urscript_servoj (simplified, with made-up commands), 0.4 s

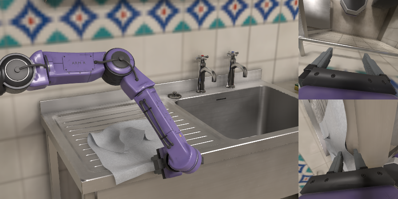R joints 154 88 -106 76 -131 125 -118, 21 -658 7, 85 0 -53, -53 0 -85, 34. L joints 137 -7 41 56 11 -104 70, 553 -6 350, 0 0 -100, 0 100 0, 94. Torso joints 839. Camera -1068 -110 683, 85 -40 -34, -43 -90 0
right: servoj([2.6889, 1.5292, -1.8560, 1.3341, -2.2892, 2.1770, -2.0512])
right: rq_move(162)
left: servoj([2.3951, -0.1252, 0.7170, 0.9747, 0.1844, -1.8210, 1.2288])
left: rq_move(0)
set_torso([0.839])

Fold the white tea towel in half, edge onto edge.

right: servoj([2.6706, 1.5012, -1.8674, 1.3649, -2.3175, 2.2253, -2.0800])
right: rq_move(189)
left: servoj([2.3934, -0.1261, 0.7168, 0.9721, 0.1849, -1.8222, 1.2288])
